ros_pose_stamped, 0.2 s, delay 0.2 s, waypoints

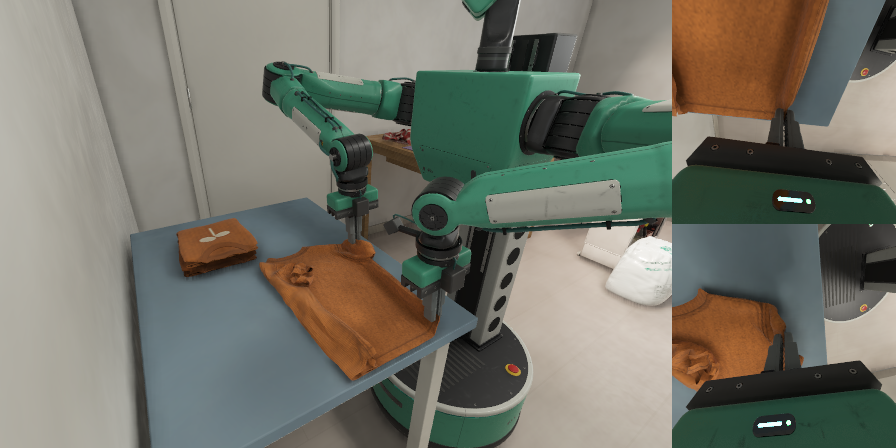R 438 -11 52, -8 0 -100, -100 6 8, 4. L 459 266 36, -9 1 -100, -100 0 9, 3. Base. Camera 845 564 433, -47 -76 -44, -85 52 0
right_pose: {position: {x: 0.4383, y: -0.0107, z: 0.0516}, orientation: {x: 0.686, y: -0.727, z: -0.027, w: 0.027}}
right_gripper: {position: 0.0037}
left_pose: {position: {x: 0.4586, y: 0.2659, z: 0.0358}, orientation: {x: 0.705, y: -0.708, z: -0.036, w: 0.029}}
left_gripper: {position: 0.0033}
base: {forward: 0.0000, left: 0.0000, turn_left: 0.000}

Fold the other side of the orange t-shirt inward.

right_pose: {position: {x: 0.4574, y: -0.0102, z: 0.0574}, orientation: {x: 0.694, y: -0.717, z: -0.049, w: 0.048}}
right_gripper: {position: 0.0054}
left_pose: {position: {x: 0.4709, y: 0.2661, z: 0.0403}, orientation: {x: 0.704, y: -0.707, z: -0.056, w: 0.047}}
left_gripper: {position: 0.0000}
base: {forward: 0.0000, left: 0.0005, turn_left: 0.000}
